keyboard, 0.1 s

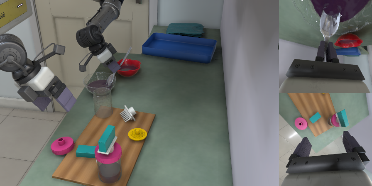R -219 443 672, 46 88 13, 79 -33 -52, 94. L -106 581 1143, 51 84 18, -33 0 94, 10. Base. Camera 690, 0 53 85, 100 1 0

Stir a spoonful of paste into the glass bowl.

L> a12 w2 x10
